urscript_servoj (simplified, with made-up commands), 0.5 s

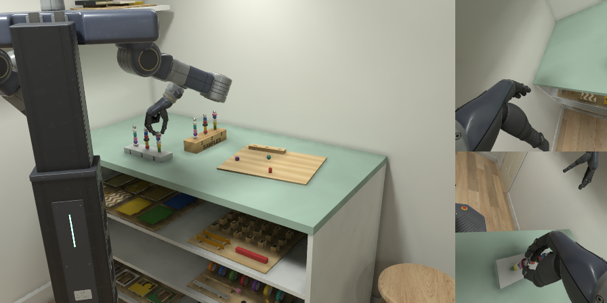R joints 59 65 -88 72 102 -77 -82, 475 -248 122, 0 0 -100, -1 100 0, 18, tips 15 30 124, 24 63 126, 6 63 125, -10 40 65, -21 39 59. L joints -44 41 52 112 -24 -98 -24, 495 182 246, 0 0 -100, -100 0 0, 96, tips 15 12 123, 21 -106 124, 4 -106 125, -13 -107 122, -28 -104 102. Torso joints 661. Base. Camera -1255 -245 683, 92 -15 -36, -17 -98 -2
right: servoj([1.0277, 1.1259, -1.5325, 1.2646, 1.7747, -1.3459, -1.4361])
right: rq_move(207)
right: set_thumb([0.015, 0.030, 0.124])
right: set_index([0.024, 0.063, 0.126])
right: set_middle([0.006, 0.063, 0.125])
right: set_ring([-0.010, 0.040, 0.065])
right: set_little([-0.021, 0.039, 0.059])
left: servoj([-0.7603, 0.7096, 0.9105, 1.9612, -0.4209, -1.7140, -0.4209])
left: rq_move(0)
left: set_thumb([0.015, 0.012, 0.123])
left: set_index([0.021, -0.106, 0.124])
left: set_middle([0.004, -0.106, 0.125])
left: set_ring([-0.013, -0.107, 0.122])
left: set_little([-0.028, -0.104, 0.102])
set_torso([0.661])
set_base([0.000, 0.000, 0.0000])

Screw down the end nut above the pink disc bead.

right: servoj([0.8518, 1.1756, -1.5124, 1.0729, 1.8228, -1.5710, -1.8049])
right: rq_move(201)
right: set_thumb([0.015, 0.029, 0.124])
right: set_index([0.024, 0.064, 0.125])
right: set_middle([0.006, 0.065, 0.125])
right: set_little([-0.021, 0.039, 0.060])
left: servoj([-0.7601, 0.7084, 0.9117, 1.9602, -0.4194, -1.7124, -0.4210])
set_base([0.000, 0.000, 0.0004])
